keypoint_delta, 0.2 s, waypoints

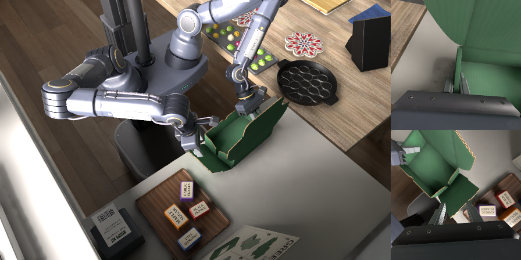R 4 889 562, 28 96 9, 3 9 -100, 50. L 241 1011 739, 45 77 -46, -72 1 -70, 10. Base. Camera 1034, -1 82 58, 100 1 0

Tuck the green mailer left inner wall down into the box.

R494508484520490508501502510 L511509499504496498498496491 B500500500
